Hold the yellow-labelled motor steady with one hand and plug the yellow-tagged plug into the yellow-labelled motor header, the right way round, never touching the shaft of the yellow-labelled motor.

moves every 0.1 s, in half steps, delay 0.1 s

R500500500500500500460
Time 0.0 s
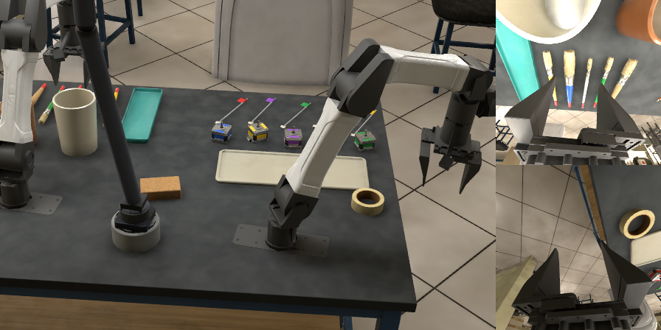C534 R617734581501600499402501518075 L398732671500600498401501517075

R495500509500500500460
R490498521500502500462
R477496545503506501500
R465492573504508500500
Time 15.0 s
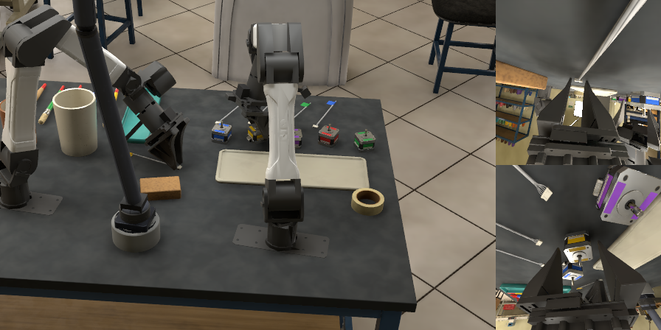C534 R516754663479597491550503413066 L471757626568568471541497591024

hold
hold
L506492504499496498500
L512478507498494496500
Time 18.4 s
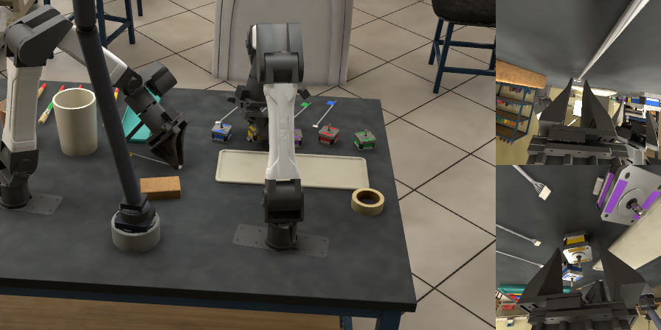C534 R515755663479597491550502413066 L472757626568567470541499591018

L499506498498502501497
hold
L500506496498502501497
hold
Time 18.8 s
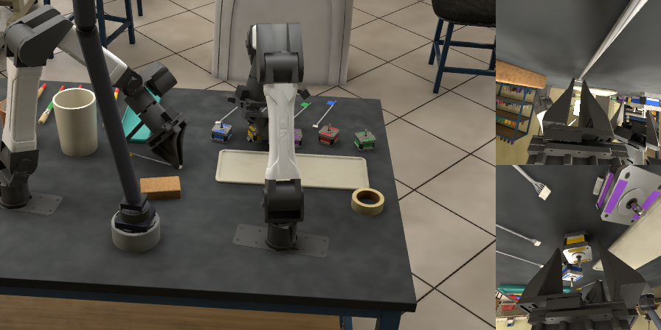C534 R515755663479597491550502413066 L472757626568567470541499591013

hold
hold
R498512496497498499460 L499506498496500502496
R498512496497498499460
R496510497497498499460 L500506496
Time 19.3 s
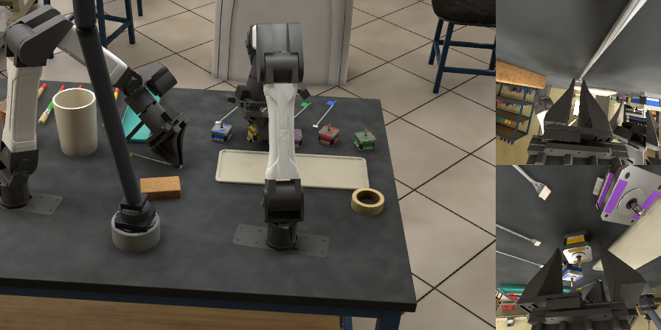C534 R515755663479597490550502413059 L472757626568567470541499591013

R498510496497498499460
R499510498497498499490
R498512496497498499490
R496510497497498499490
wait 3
R498508496
R498502496 L500504496498500501500
R496492495497500499500 L499500498
R494478492499502498500 L496494502500502500500
R491464487502510499500 L496488502
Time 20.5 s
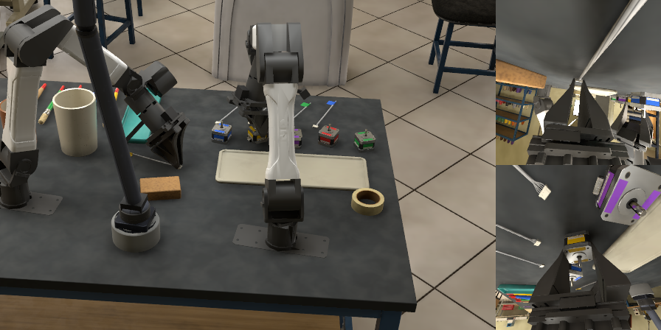C534 R515755662479597490550502413042 L472757626568567470541499591013

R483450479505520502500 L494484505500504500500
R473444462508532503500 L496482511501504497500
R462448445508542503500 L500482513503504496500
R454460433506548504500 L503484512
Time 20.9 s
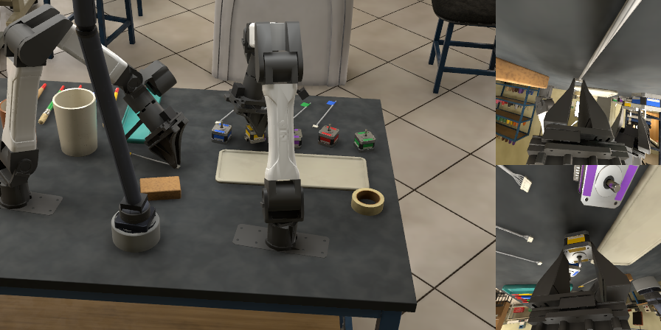C534 R513751658479597491539500408042 L470757626567568469543500590013

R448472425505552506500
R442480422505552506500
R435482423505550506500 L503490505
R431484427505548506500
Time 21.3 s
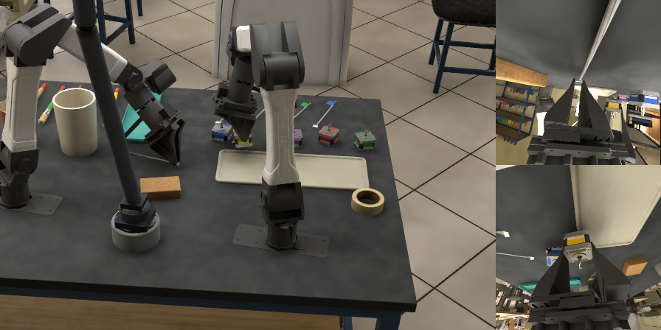C534 R504747644476597500508502400042 L470756627567568469543499590013

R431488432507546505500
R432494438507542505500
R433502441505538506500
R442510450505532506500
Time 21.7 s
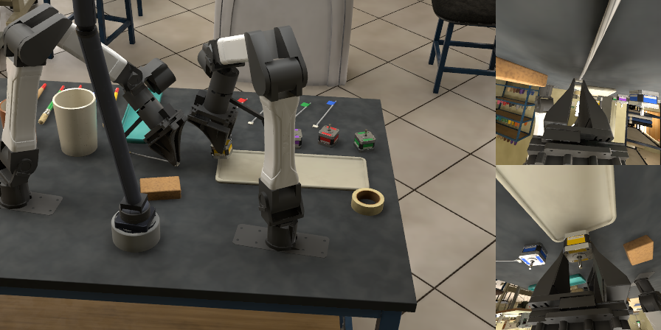C534 R491747630476597509477503403042 L470756627567568469543499590013

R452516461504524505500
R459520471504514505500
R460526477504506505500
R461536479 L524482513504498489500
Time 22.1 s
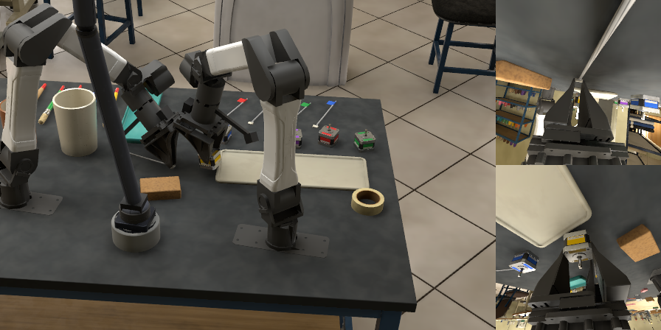C534 R485749624477596514459504409041 L467757626564569467545501589013

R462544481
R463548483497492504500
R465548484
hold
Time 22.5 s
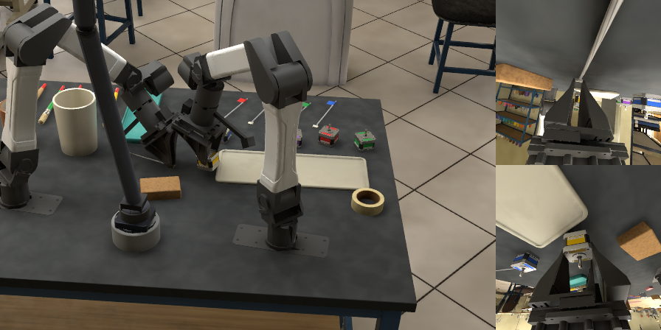C534 R484749623476596518455506411041 L467757626564569466548499588013

R469548482
hold
L524480513
R471548481495490498500
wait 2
R492522488497496499500 L512488510500494496500
R508498494500498500500 L501494506499498498500
R508494494501498502500 L500492504
R502492495502498508500 L502486504499496494500
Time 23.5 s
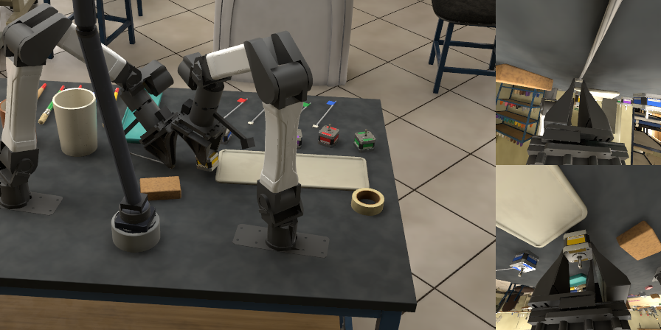C534 R484749623476595518455506411041 L467757626564569466548499588013

R494488501507498514500 L501478506497494488500
R481480507510498520500 L498472505494492483500
R477486511511496519500 L495472504492492484500
R476498510509494513500 L497476504494494487500
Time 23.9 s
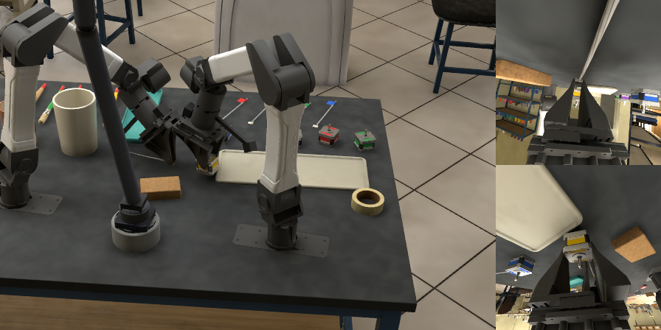C534 R485750621472595517456503410042 L467755627568565467546498589013

R480510505 L501482502
R486516503
R487522500503496505500
R491522500
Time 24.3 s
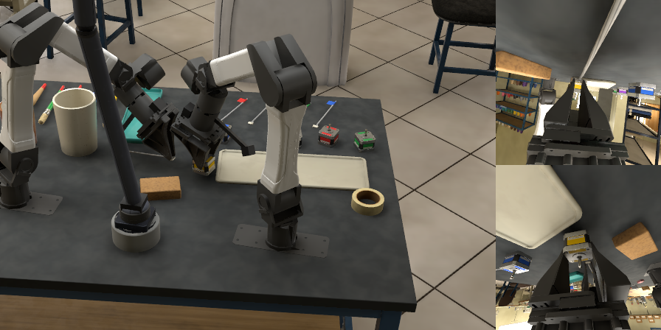C534 R482751622467593519458504409042 L467753628572561467543498590013

R494518501501498502500
R494510501
R495508503501498502500
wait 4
R494508501501498502514
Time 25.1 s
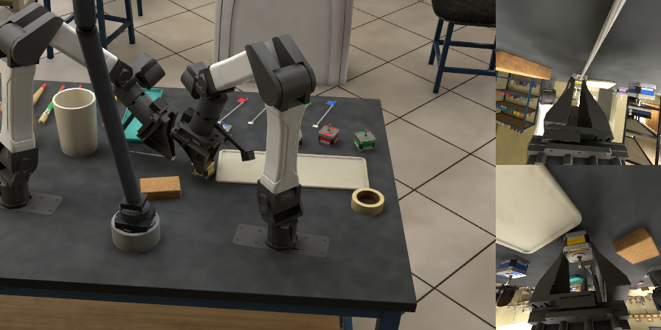C534 R482754621467592519458504409042 L467753628572561467543498590013

hold
hold
hold
R497508499502498504500
R498506496505498511500
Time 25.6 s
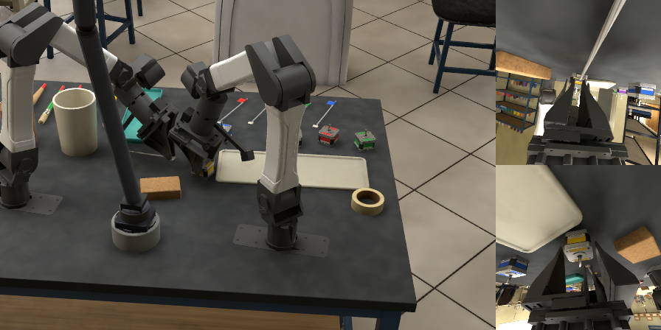C534 R481754622466592520458504409056 L467753628572561467543498590013

R499502494508496521500
R500494496514496529500
R501490502518498536500 L502494499
R501490502519498539500 L507496496500500500500
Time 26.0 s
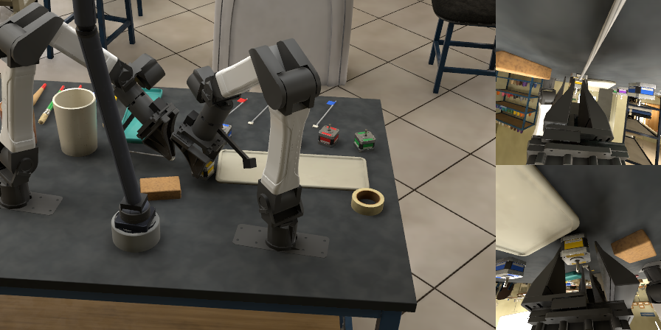C534 R481755621457587523459504409056 L467753628572561467543498590013

R502490499519496539500 L515500495502500504500
R503490496519496538500 L524504495505500506500
R503492496517496534500 L533508495507500510500
R503494496513496527500 L537512493506500513500
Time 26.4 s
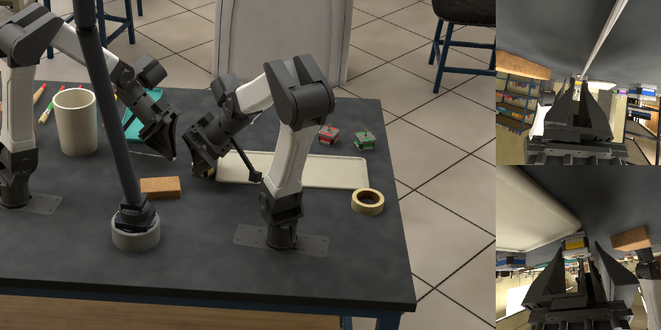C534 R482753621437571532458505409056 L468753627570563467544498590013

R501496497509498518500 L533514495505500511500
R502496499 L524512495504500509500
R502498499503498505500 L517510498
hold
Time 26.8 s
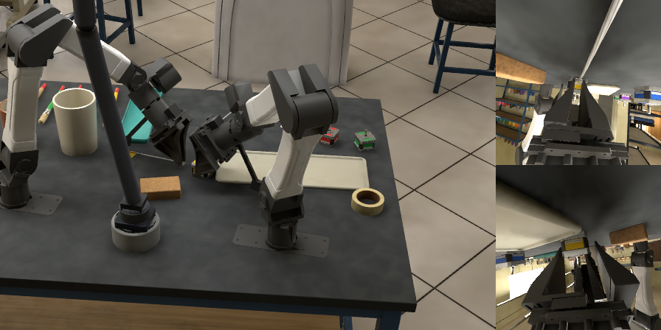C534 R482752621429561535459505409056 L473755626567568469544498590013

L508504503
R499500498503500501500 L508502503
hold
R502500499
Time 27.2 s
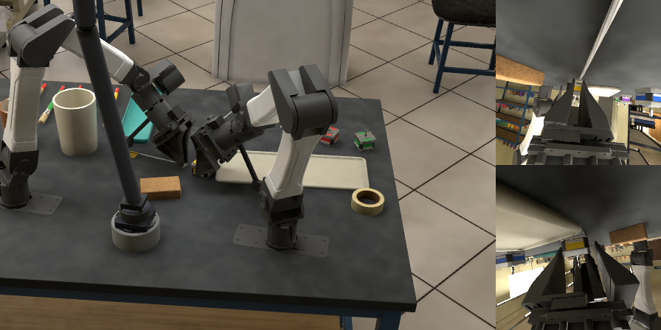C534 R482752621428560535459505409056 L475756625565569469544498590013

hold
hold
R500500500501500502460 L507502501501498502500
R502498499501500502460 L509502500504498503500
R501500497501500502460 L513502496506498504500
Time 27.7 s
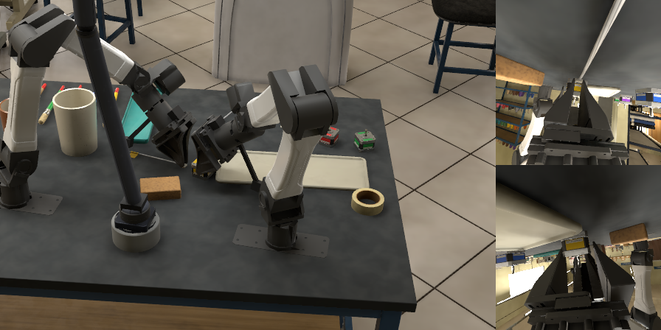C534 R482752621428559536459505409041 L475756625565570470544498590013

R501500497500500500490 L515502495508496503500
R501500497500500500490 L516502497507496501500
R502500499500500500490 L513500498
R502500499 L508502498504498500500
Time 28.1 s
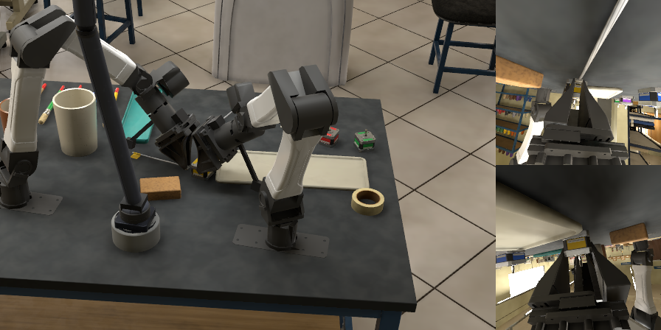C534 R482752621428559536459505409042 L477756624564572473543495590013

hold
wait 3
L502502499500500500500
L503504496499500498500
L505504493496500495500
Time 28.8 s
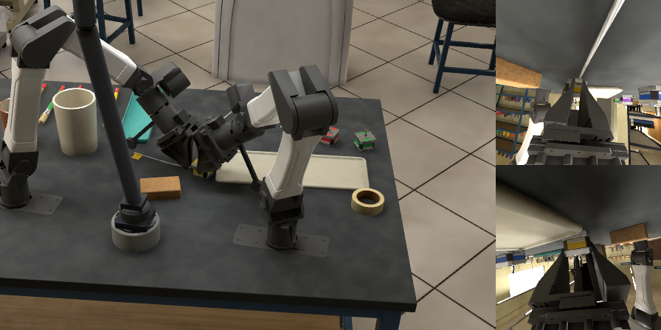C534 R482752621428559536459505409042 L477756624565572475542494590013

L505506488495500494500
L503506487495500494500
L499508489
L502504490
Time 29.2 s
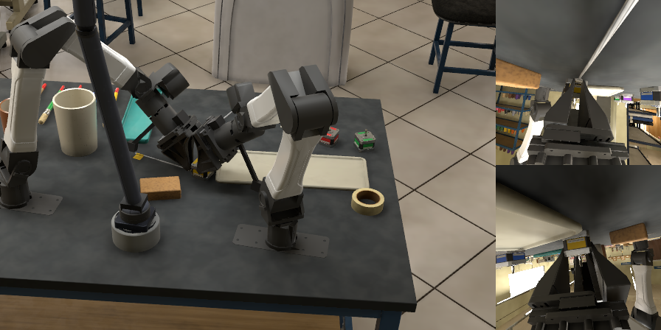C534 R482752621428559536459505409042 L478756623567569474542494591013

L500504491496502500500
hold
L501504488
hold
hold
L502502490497504499500
hold
hold
L501500488497506499500
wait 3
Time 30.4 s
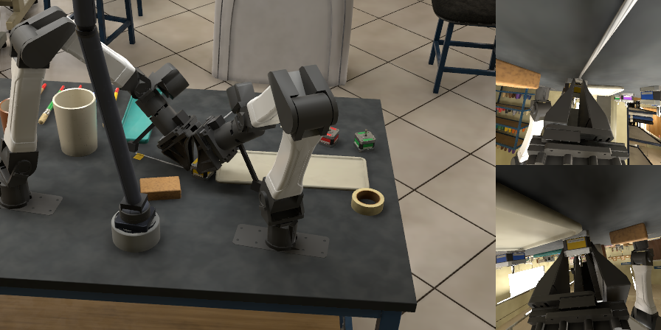C534 R482752621428559536459505409042 L479756623567569474542493590013

L503500487
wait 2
R514522482490502494500 L508494489498504496500
R524540468482504486500 L515488490499504494500
R523544464482502486500 L522484487498506492500
L531480481497510488500
R523544469 L534474470491514487500
R521544470483502488500 L538470459488518486500
R520542468 L540466449483522484500
R518542469 L542462439480524481500
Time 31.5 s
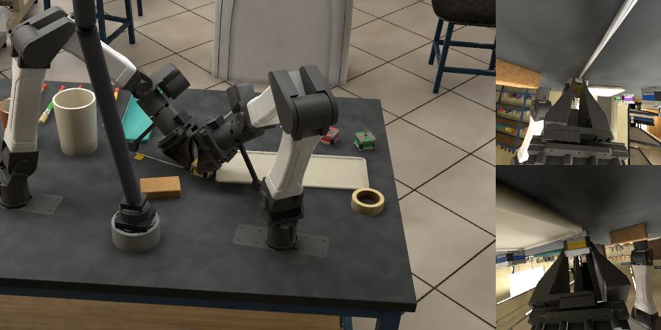C534 R482752620428560535459505409042 L479756623567569473543494590013

R517542471486500489500 L544460436480526477500
L548460439
R519542471483502488500 L540466454486522480500
R523544469 L532474469490516485500
L530474470490514485500
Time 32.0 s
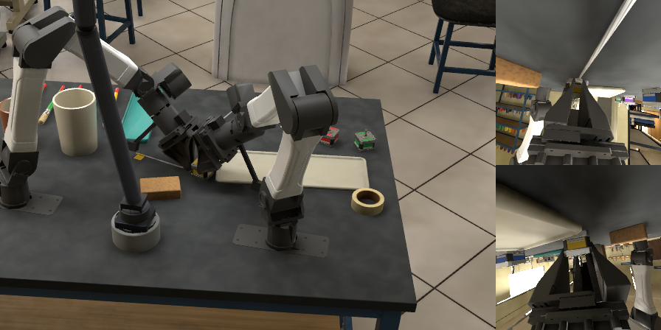C534 R482752620428560535459505409042 L479756623566570472544495590013

L532474469
R520544468482502486500
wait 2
R520542472485502487500 L550452471496516473492
R516540474 L566434472500518464500
R515538477488502488500 L576424465498522461500
R514536480 L585418456497528457500
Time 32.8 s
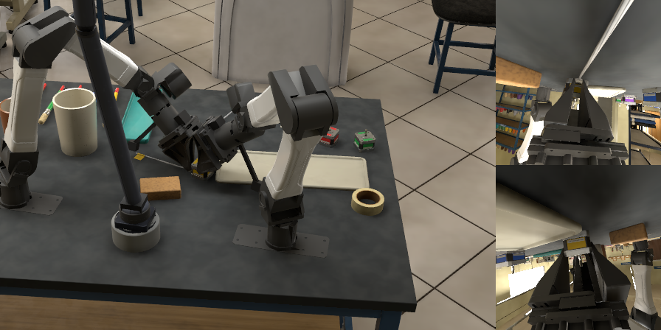C534 R482752620428560535459505409042 L479756623566569472544495590013

R514536482490502489500 L593412443492532453500
R512534483493502490500 L601406428491536449500
R507530488 L608396411485544443500
R503526492496500493500 L618384395482552435500
R498518501502498495500 L626372380479560430500
R491510509507498496500 L634358365475566423500
R485498519512498501500 L641344353474574415500
R479488526518496505500 L647334341473578409500
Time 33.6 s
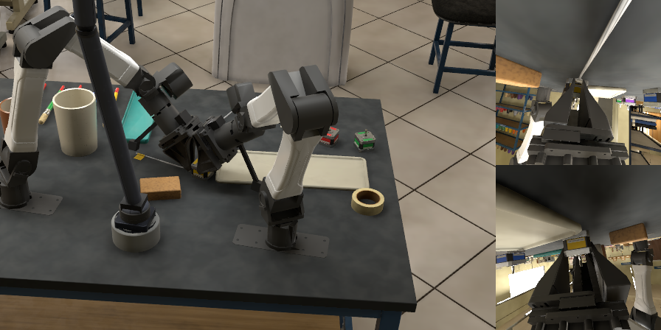C534 R482752621428560535459505409042 L480756622566569471544496589013

R478486528 L648332338473580409500
R478486528518496505500
hold
R480490523515496504500 L642340345476576409500
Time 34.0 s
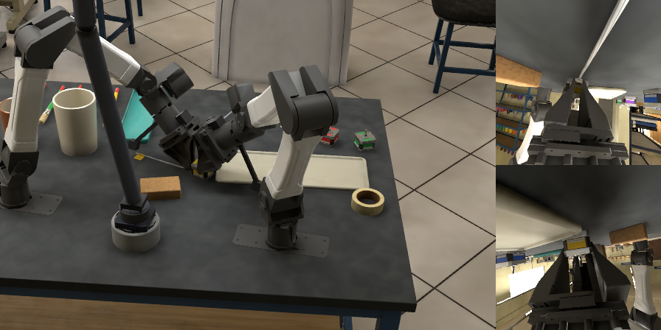C534 R482752621428560536459505409042 L481756622565569470545496589013

R494508505505498497500 L619372384480558427500
R509530487494500492500 L590414425486538449500
R518538473486502489500 L552454457490520471500
R523542466482502486500 L519486484496506491500
R516532474487502491500 L509496491496502495500
R510520484493500495500 L507498492496500497500
R507518488 L507498492
R506518486493500495500
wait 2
L505500491
L498502492496502495500
L490506498495500494500
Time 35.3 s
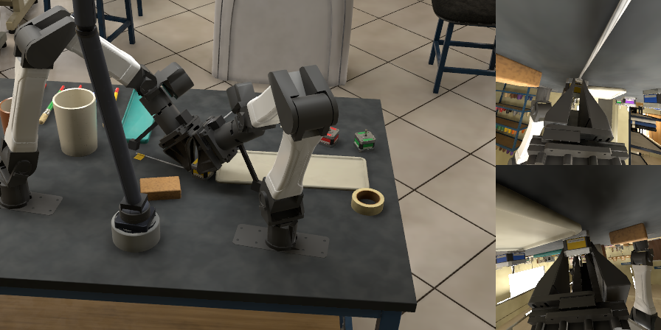C534 R482752620428560535459505409042 L479756623564571471544497590013

L483508502495500494500
L480510501
L479512502497500499500
hold
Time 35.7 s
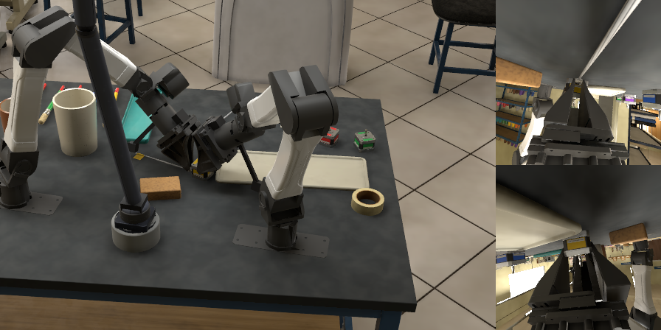C534 R482752620428560535459505409042 L478757624567567470544497590013

L484512499
L485514501498498505500
L485514501
L484516499499498507500
hold
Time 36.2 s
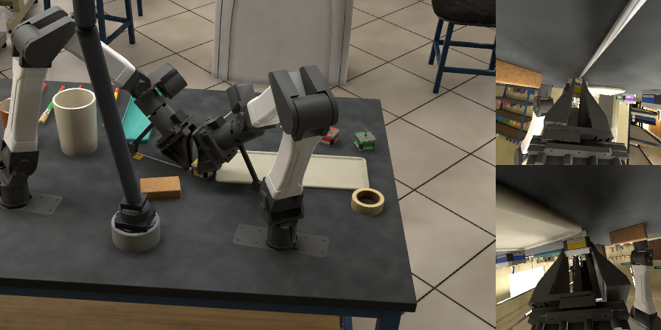C534 R482752620428560535459505409042 L478757624568566469544497590013

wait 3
L488514499500500504509
L491514500
L491514500500500504509
L491514500500500504509
L490516498
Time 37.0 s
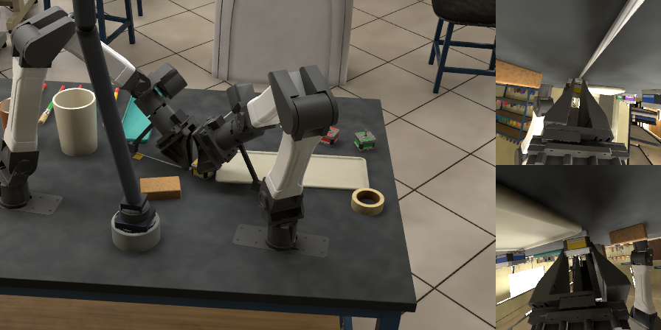C534 R482752620428560535459505409042 L478757624568566469544496590013

L491516500500500504509
L489516501
hold
hold
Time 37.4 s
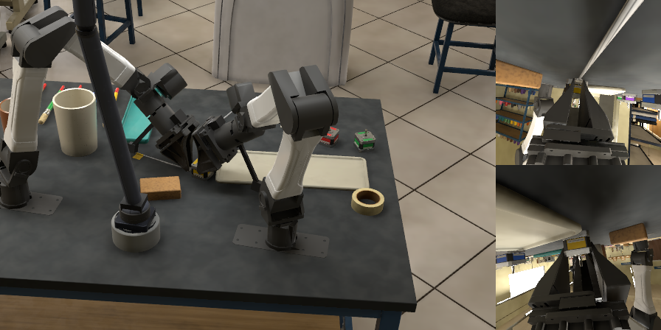C534 R482752620428560535459505409042 L478757624568566469545496589013

L490516498498500505510
L490516498498500505508
hold
hold
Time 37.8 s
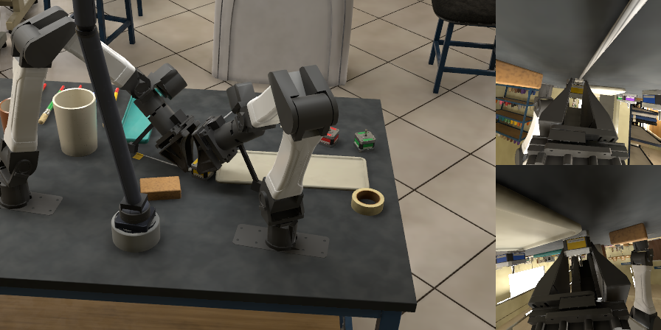C534 R482752620428560535459505409042 L478757624568566469545496589021

hold
hold
L491516500500500504497
hold
L492516502500500504497
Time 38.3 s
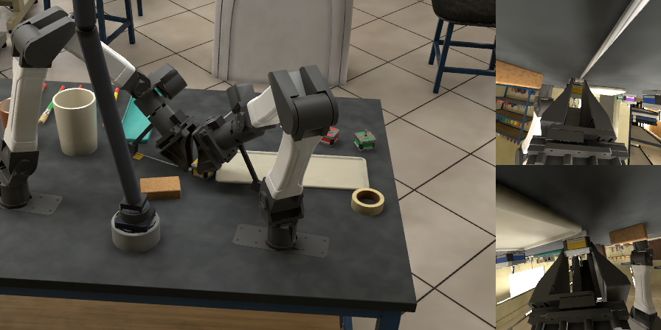C534 R482752620428560535459505409042 L478757624568566468545497589019

hold
L492514502500500504497
hold
hold
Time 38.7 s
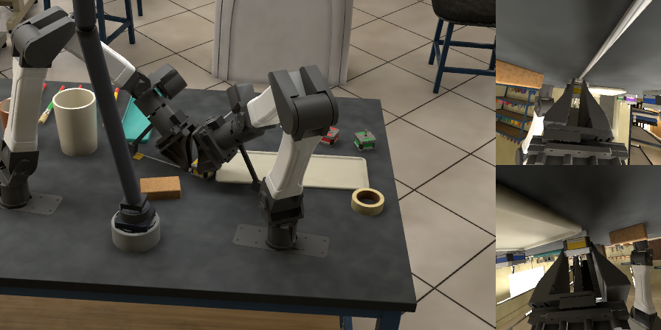C534 R482752620428560535459505409042 L477757623568566468545497589014

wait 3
L494512501499498503496
L497510499
L499506498498498501500
L501502497496498500500
L503500496495498498500
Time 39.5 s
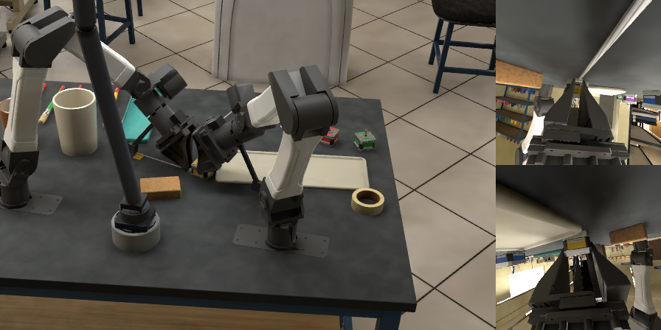C534 R482752620428560535459505409042 L478757623568566468545497589013

L503498496
hold
L502500499
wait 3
L504498500498498496500
L507498501
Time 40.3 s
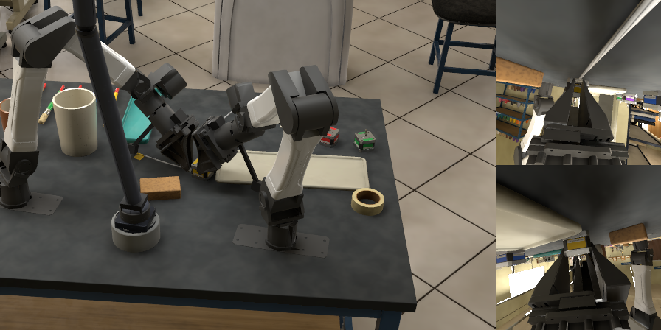C534 R482752620428560535459505409042 L478757623569565468544498590013

hold
L504498503
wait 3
R516532474487502491500 L511496499500502496500
R523544466482502486500 L516492497502504495500
R524546463 L523486497502504490500
R521546465 L531480496503506487500
L539476494504508485500
R520546468 L548468490505512484500
R520544468483500488500 L555460484506514481500
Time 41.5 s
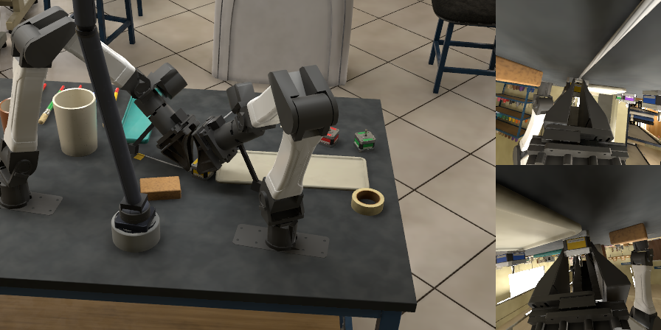C534 R482752620428560535459505409042 L479756623569565468544498590013

R517544467 L559452480506516477500
R515544468 L566448476505520473500
L574442473506522471500
R514542469484500490500 L579436466503524465500
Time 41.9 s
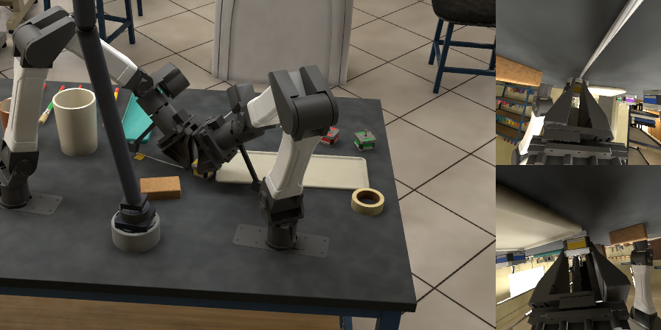C534 R482752620428560535459504409042 L479756623568566468544498590013

R514542469484498490500 L583432459501526462500
L584430459
L581434460499524462500
R517542467483500488500 L566450472501518470500
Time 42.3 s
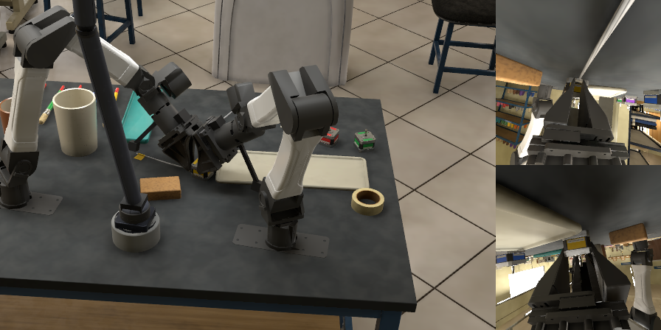C534 R482752620428560535459505409042 L479756622566568468545498589013

R519544466482502486500 L551466482500514478500
R521544465 L548468483501512479500
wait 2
R516540474488502488500 L569448464499522467492
R514536482490502489500 L589426445495530453500
R509532487493500490500 L602412427491538446500
R506530490496500493500 L612400411490546438500
R503524496499500494500 L623384397489554432500
R497516504505500496500 L633368381485562425500
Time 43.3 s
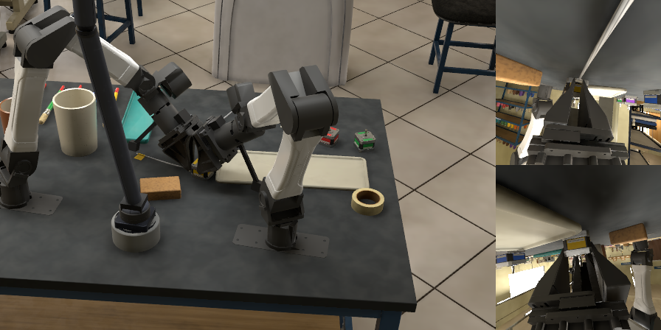C534 R482752620428560535459505409042 L480756622566568468545498589013

R490506512509498500500 L640354367484568418500
R482494522515496504500 L645344355482574413500
R477486529519496506500 L645344346479576412500
R474480533521494507500 L645342342478578410500
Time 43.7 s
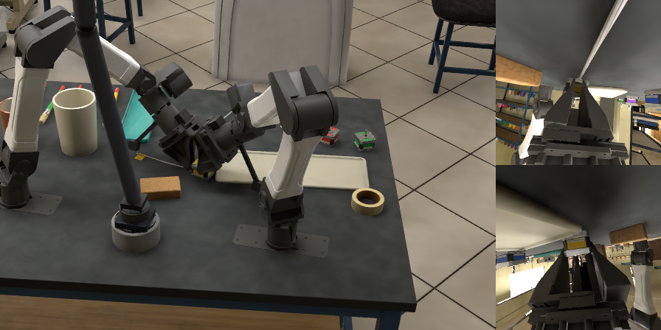C534 R482752621428560536459505409042 L481755622566567467547497588013

R472478534 L643334343479578408500
L645326342480578405500
L643330343479578408500
L640336344477578409500
L642332344
R474482528519496506500 L638334350480574410500
R489506510508498498500 L616374387485556429500
R507530488494500492500 L585420429490536453500
R517540476486502489500 L545462465496518478500
R523542469482502486500 L510494493500502496500
R517530480487502491500 L501502502501498502500
R508518489493500495500 L499504503501498502500
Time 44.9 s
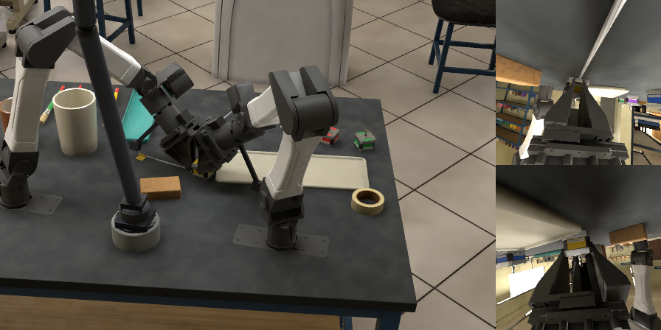C534 R482752620428560535459505409042 L480756622565569468546497589013

R506514490
hold
R506514490493500495500
hold
R509516491 L507498496499502498500
R513524489494502492500 L537470480497512481500
R515532490494502487500 L570438457494526461500
R515528499499504489500 L593414430489538445500
R512522510505504491500 L612390402485550434500
R509516518507504492500 L628366379482560422500
R504510527513504494500 L640346358480570414500
R494494538521502497500 L646332339478578406500
R485478552528502502500 L652320323476586401500
R482470558531502505500 L655306317475592394500
R479464562534502506500 L657294311475596390500
R476462561535500507500 L654298311474594392500
R476462561 L651306312473594395500
L651300312474594392500
L652294311475596390500
L652292311
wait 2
R493494530517502498500 L624350363482568418500
R507522501501504493500 L591406413491544444500
R514536482490504489500 L550454456495522471500
R519542471483502488500 L513490489499504494500
R514532480488502490500 L505498497499500498500
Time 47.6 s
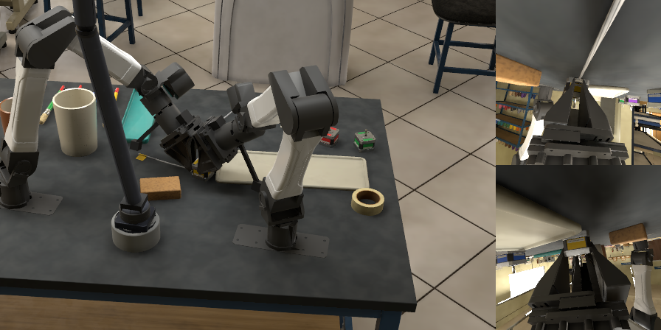C534 R482752620428560535459505409042 L480756622565569468547497588013

R508520489493500495500 L504500498500500500500
R507516492 L504500498
hold
R505516491493500495500
hold
hold
R525546465481504485500 L487508502501496506500
R545572442467508474500 L472516507502494513500
R557586430460510468500 L461524510501492520500
R564592422456510466500 L455528509502490521500
R555582435464508471500 L469520504501494515500
R541566451473506477500 L485512501500498509500
R523544469484502486500 L496504497499500503500
R510524484492502493500 L503500496500500500500
R507520488493502495500 L504500498500500500500
R507520488
R507520488493500495500
hold
hold
R500500500500500500500
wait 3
R499500498500500500526 L502500499500500500513
hold
L504500498
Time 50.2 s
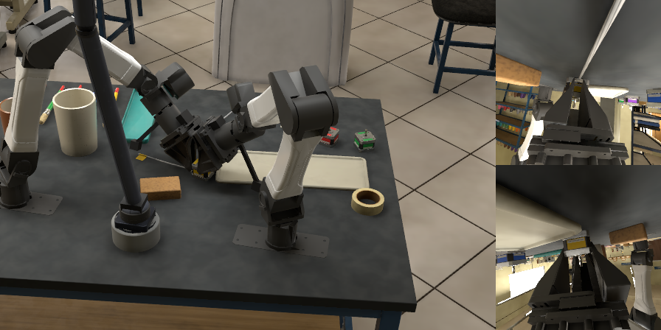C534 R482752620428560535459505409048 L480756622564570469546497589023

hold
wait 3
R505500493497500499500 L498496501
R514500487496500497500 L492490502
R519484484496500495500 L480474505502502504500
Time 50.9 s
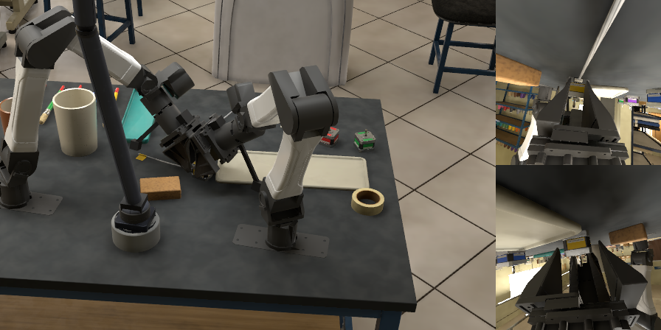C534 R483752620428560535459505409068 L480756623565570469546497589026

R525464488496500493500 L470452512504500507500
R535442490491500487500 L469426522507500514500
R543426488487500478500 L473408527512498521500
R541430489485500474500 L478414524513500522500
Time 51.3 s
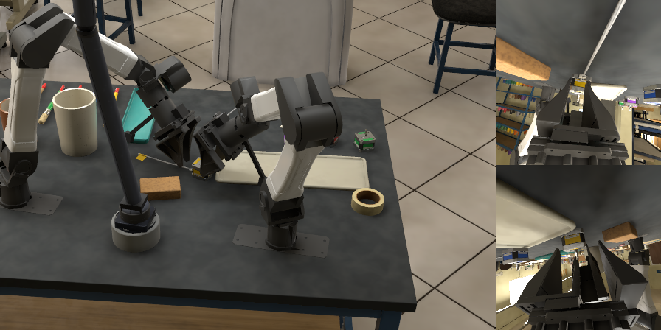C534 R487748617432566532459502409068 L474751624559575469546500589026

R531448491489500477500 L482434518511500517500
R520470495 L489458510507500510500
hold
hold
